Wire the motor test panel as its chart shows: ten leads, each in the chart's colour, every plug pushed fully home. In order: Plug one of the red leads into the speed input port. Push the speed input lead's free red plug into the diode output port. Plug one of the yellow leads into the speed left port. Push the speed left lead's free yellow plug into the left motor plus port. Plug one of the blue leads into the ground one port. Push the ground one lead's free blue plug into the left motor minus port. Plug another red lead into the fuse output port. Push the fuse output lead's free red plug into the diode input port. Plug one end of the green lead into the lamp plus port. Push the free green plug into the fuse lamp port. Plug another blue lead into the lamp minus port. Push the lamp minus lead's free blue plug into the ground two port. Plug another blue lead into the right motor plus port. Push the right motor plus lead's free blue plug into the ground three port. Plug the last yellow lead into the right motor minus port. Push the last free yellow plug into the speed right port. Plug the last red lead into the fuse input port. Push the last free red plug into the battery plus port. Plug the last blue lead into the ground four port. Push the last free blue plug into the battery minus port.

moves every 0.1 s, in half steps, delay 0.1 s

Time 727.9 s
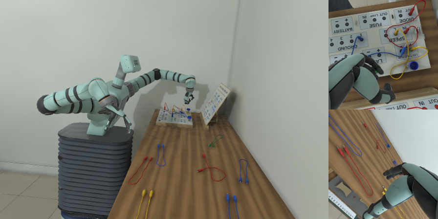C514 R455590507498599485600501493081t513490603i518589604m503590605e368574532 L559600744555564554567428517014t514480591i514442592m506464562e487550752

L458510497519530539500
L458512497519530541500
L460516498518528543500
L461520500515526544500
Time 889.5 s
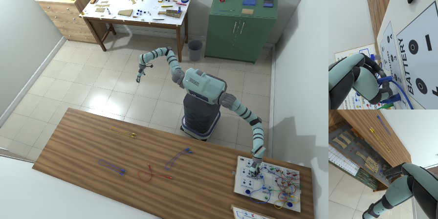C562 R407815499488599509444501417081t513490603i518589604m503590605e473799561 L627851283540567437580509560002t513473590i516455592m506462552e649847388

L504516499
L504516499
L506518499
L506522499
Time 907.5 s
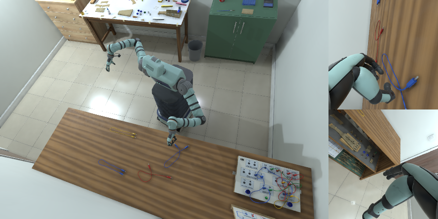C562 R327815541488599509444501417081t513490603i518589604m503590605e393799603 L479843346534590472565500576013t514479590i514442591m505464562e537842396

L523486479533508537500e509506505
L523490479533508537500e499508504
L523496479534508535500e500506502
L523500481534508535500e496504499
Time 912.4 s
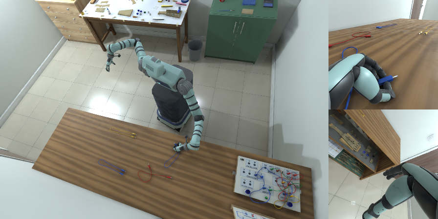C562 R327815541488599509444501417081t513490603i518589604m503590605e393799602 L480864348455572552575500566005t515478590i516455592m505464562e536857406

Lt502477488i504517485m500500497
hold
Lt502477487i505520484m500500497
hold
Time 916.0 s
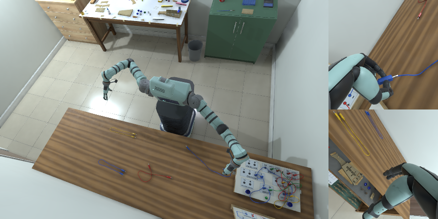C562 R333815454486599506467501405081t513490603i518589604m503590605e380799533 L571825288497600502561500579002t515474590i516455592m505462552e576820365

hold
hold
hold
hold
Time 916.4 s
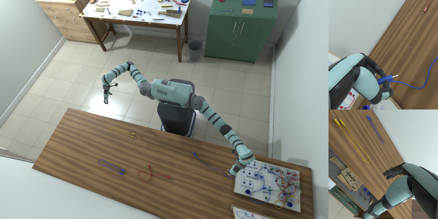C562 R335815448486599505470501405081t513490603i518589604m503590605e380800526 L577824288497600502559500580002t515474590i516455592m505462552e580820363

hold
hold
hold
hold
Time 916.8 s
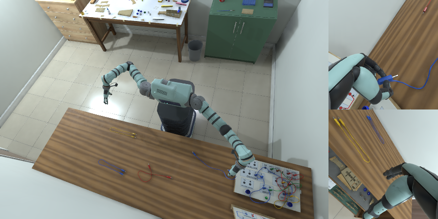C562 R335815447486599506470501405081t513490603i518589604m503590605e380799526 L576825287497600502559500580002t515474590i516455592m505462552e580820363

hold
hold
hold
L517496492493502491500
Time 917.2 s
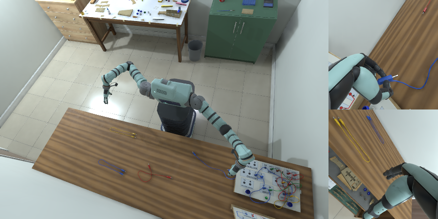C562 R335815448486599506470501405081t513490603i518589604m503590605e380799526 L576825287497600502559500580002t515474590i516455592m505462552e580820363

L539494483486502482500
L560494474479502473500t501490495i503513491
L575496464472504464500t501487494i504515489
L582502460467504459500t501485492i504516487
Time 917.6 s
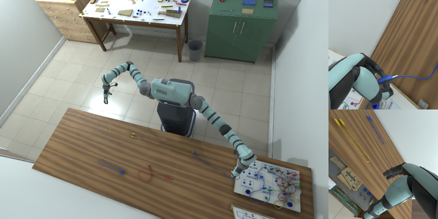C562 R335815448486599506470501405081t513490603i518589604m503590605e380799526 L585824283510599493561500580002t515474590i516455592m505462552e579818362

L582508460465504459500t501483490i504518485
L577516464465506459500t502481489i505519483
L571522467467504459500t503479487i506521481
L560526472469504462500i505521481
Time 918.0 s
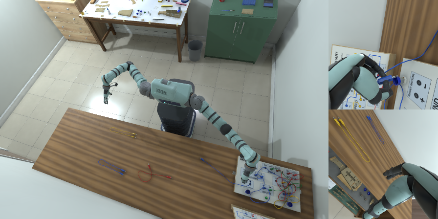C562 R335815448486599506470501405081t513490603i518589604m503590605e380799526 L603827273537588469564500577002t514474590i516456592m505462552e581819364

L545528480472504468500
L528526488481502479500
L515520496489500489500
L506510501495500493500t503481488i505520483
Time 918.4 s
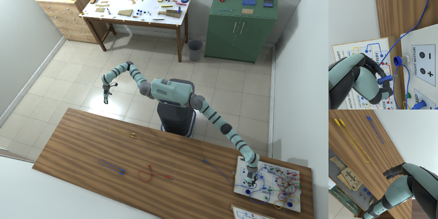C562 R335815448486599506470501405081t513490603i518589604m503590605e380799526 L614833267554570453566500575002t514473591i516455592m505462552e583826367

Lt502485491i504517487m500500499
Lt501489494i503513490
Lt501491495i503512492
L500500502
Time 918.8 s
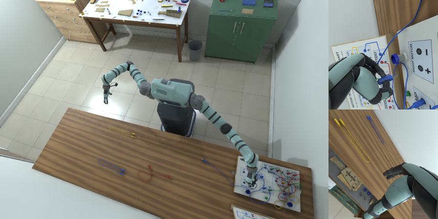C562 R335815448486599506470501405081t513490603i518589604m503590605e380799526 L615834267556567451566500575002t514473591i516455592m505462552e583828368

L501514506496500501500m500500501
L504530513494500503500
L505540511496500503500
L501546506
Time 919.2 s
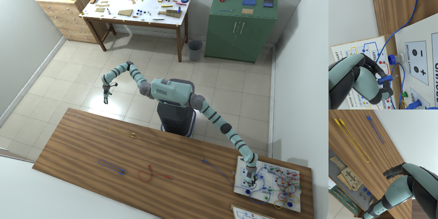C562 R335815448486599506470501405081t513490603i518589604m503590605e380799526 L615838268555567450566502575002t514474590i516455592m505462552e584832370

L500540502
L500530498
L501516496
L501506494
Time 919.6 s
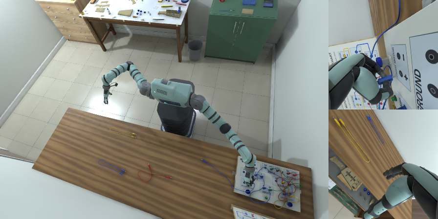C562 R335815448486599506470501405081t513490603i518589604m503590605e380799526 L616848268554567449566503575002t514474590i516455592m505462552e584836372

L501504492
L501506494
L500504500
L497502506
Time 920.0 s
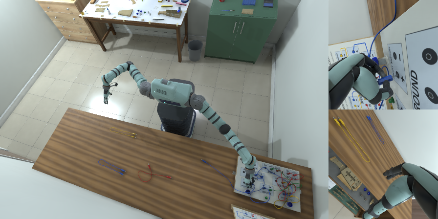C562 R335815448486599506470501405081t513490603i518589604m503590605e380799526 L616850266554567449566503575002t514474590i516455592m505462552e582835370

L497502508
L497504506t501488494i503514490
Lt502486493i504516488
Lt502484491i504517486
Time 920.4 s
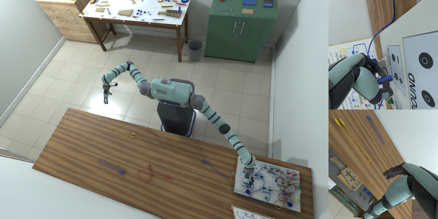C562 R335815448486599506470501405081t513490603i518589604m503590605e380799526 L615851267554567449566504575002t514474590i516455592m505462552e582837371

Lt503482489i505519484
Lt503480488i505520482
Lt503479487i505521481
hold
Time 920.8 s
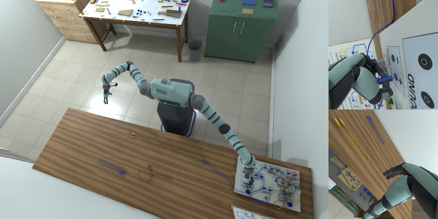C562 R334815448486599506470501405081t513490603i518589604m503590605e380799526 L615851267554567449566504575002t514474590i516455592m505462552e582837371

hold
hold
L504504503
L506508503
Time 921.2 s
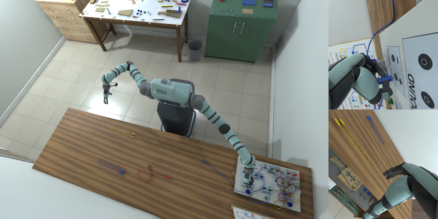C562 R334815448486599506470501405081t513490603i518589604m503590605e380799526 L615851267554567449566504575002t514473591i516455593m505462552e582837371

L506514503
L506514503
L506516503
L508520503
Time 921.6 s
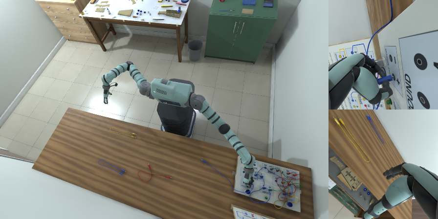C562 R334815448486599505470501405081t513490603i518589604m503590605e380799526 L615852267554566449566504575002t514473590i516455593m505462552e582837371

L508522503
L510524503
L508516501
L506516501
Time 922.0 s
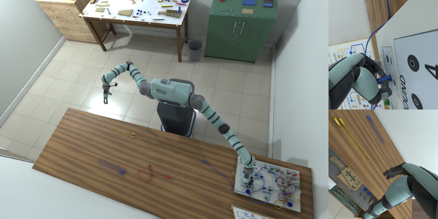C562 R334816448487599505470501405081t513490603i518589604m503590605e380799526 L615853267554566448566504575001t513472590i516454593m505462552e582838372

L506512501
L506506501
hold
hold
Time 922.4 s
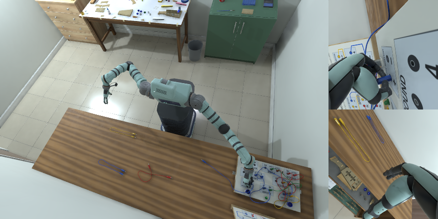C562 R334816448486599505470501405081t513490603i518589604m503590605e380799526 L615853267554567449566504575001t513472590i516454593m505462552e582838371

hold
L504502503t502489494i503513492
L501500504t499500500i500501500
Lt500501500i500499500
Lt500502500i500499500
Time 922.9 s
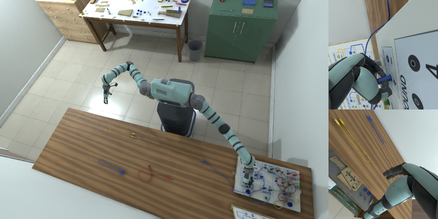C562 R334815448486599506470501405081t513490603i518589604m503590605e380799526 L615853267554567449566504575002t513472590i515454593m505462552e582838372

Lt500503500i500499500
L501494504t500503500i500498500
L492478511t500508500i499489498m500501504
L481458520500500502500t501506500i499488497m500502506
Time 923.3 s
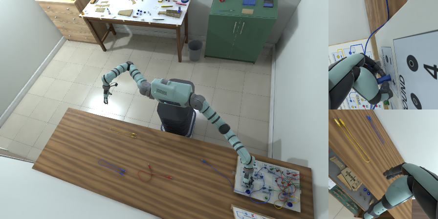C562 R335815448486599506470501405081t513490603i518589604m503590605e380799526 L616853268554567449566503575006t513476590i515451593m505462552e583838372

L464434531501500506500t501502500i499492498m500502506e512506518
L444416543502502514500i500498500m500500505
L431416549504504529500i500501501m500500504
L422422552508504543500
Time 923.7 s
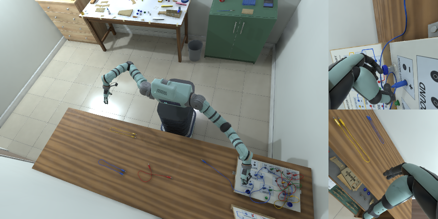C562 R335815448486599506470501405081t513490603i518589604m503590605e380799526 L607841274551570449566506575015t514480590i514441591m505464559e586839377

L418436552514504550500i500501500m500500502
L419450550519506553500
L422464544525508554500
L424476540527508552500
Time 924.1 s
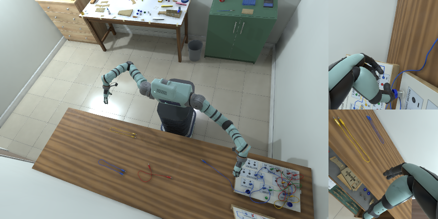C562 R335815448486599506470501405081t513490603i518589604m503590605e380799526 L588827285522587456563522574014t514479590i514442592m505464562e590836379

L429488537530508548500
L431498535534510547500
L433508531539510543500e497492492
L436518530541510542500e493498491
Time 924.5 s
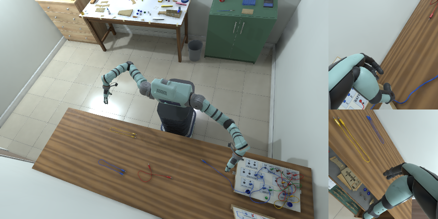C562 R335815448486599506470501405081t513490603i518589604m503590605e380799526 L571825294486596477558527577014t514479590i514442592m505464562e592832379

L438528528543510538500e493502491
L440538526546508534500
L442552525546508532500
L447564521546510530500
